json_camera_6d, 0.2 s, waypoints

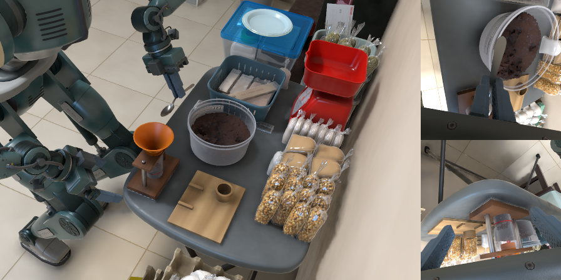R -244 95 1024, 56 29 78, -47 -66 58, 110. L -84 -126 1144, 34 81 49, 76 7 -64, 6. Base. Camera 897, 9 -69 -72
{"right": {"position": [-0.244, 0.095, 1.024], "rotation": [-0.682, 0.692, 0.237, -0.470, -0.663, 0.583], "gripper": 0.110}, "left": {"position": [-0.084, -0.126, 1.144], "rotation": [0.552, -0.588, 0.592, 0.764, 0.070, -0.642], "gripper": 0.006}, "base": [0.000, 0.000, 0.000]}

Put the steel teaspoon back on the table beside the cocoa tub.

{"right": {"position": [-0.244, 0.095, 1.024], "rotation": [-0.682, 0.692, 0.237, -0.470, -0.663, 0.583], "gripper": 0.110}, "left": {"position": [-0.090, -0.101, 1.182], "rotation": [0.475, -0.566, 0.674, 0.845, 0.080, -0.528], "gripper": 0.000}, "base": [0.000, 0.000, 0.000]}
